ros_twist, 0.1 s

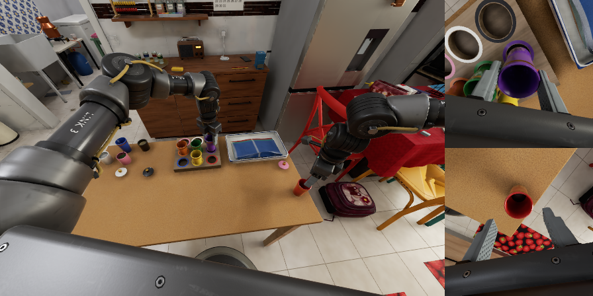R 458 -277 138, 0 0 -100, 87 -49 0, 66. L 623 150 100, 0 0 -100, -50 -87 1, 50. Base. Camera 127 12 633, 64 10 -76, 15 -99 0

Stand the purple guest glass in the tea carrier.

right_twist: {linear: {x: 0.000, y: 0.000, z: 0.000}, angular: {x: 0.00, y: 0.00, z: 0.00}}
right_gripper: {position: 0.066}
left_twist: {linear: {x: 0.001, y: 0.004, z: -0.028}, angular: {x: 0.00, y: 0.00, z: 0.00}}
left_gripper: {position: 0.045}
cmd_vel: {linear: {x: 0.000, y: 0.000}, angular: {z: 0.00}}
